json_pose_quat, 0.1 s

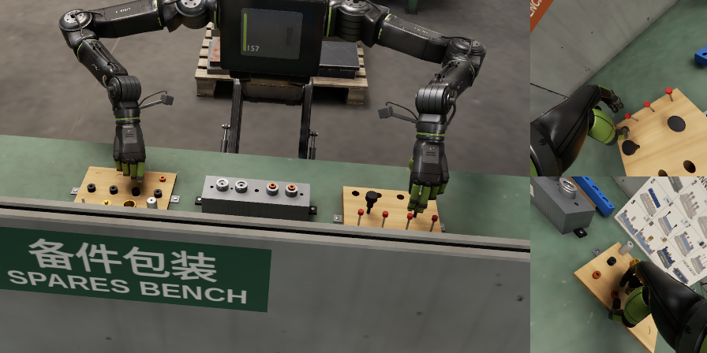R 451 -298 822, 1 0 -100, 96 27 0, 13, tips 17 27 106, 17 67 108, 6 44 74, -9 40 66, -22 39 59. L 570 363 939, 0 0 -100, -100 -1 0, 37, tips 15 -21 124, 24 -73 125, 6 -72 125, -10 -40 66, -21 -39 59. Base. Camera 1545 74 1869, -73 -3 -68, -8 100 4
{"right": {"position": [0.451, -0.298, 0.822], "rotation": [0.004, 0.606, 0.795, 0.000], "gripper": 0.013, "thumb": [0.017, 0.027, 0.106], "index": [0.017, 0.067, 0.108], "middle": [0.006, 0.044, 0.074], "ring": [-0.009, 0.040, 0.066], "little": [-0.022, 0.039, 0.059]}, "left": {"position": [0.570, 0.363, 0.939], "rotation": [0.001, -0.711, 0.704, 0.001], "gripper": 0.037, "thumb": [0.015, -0.021, 0.124], "index": [0.024, -0.073, 0.125], "middle": [0.006, -0.072, 0.125], "ring": [-0.010, -0.040, 0.066], "little": [-0.021, -0.039, 0.059]}, "base": [0.000, 0.000, 0.000]}

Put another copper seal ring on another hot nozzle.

{"right": {"position": [0.451, -0.298, 0.814], "rotation": [0.003, 0.606, 0.795, 0.000], "gripper": 0.012, "thumb": [0.017, 0.028, 0.106], "index": [0.017, 0.066, 0.108], "middle": [0.006, 0.044, 0.075], "little": [-0.021, 0.039, 0.059]}, "left": {"gripper": 0.036, "index": [0.023, -0.073, 0.125]}}
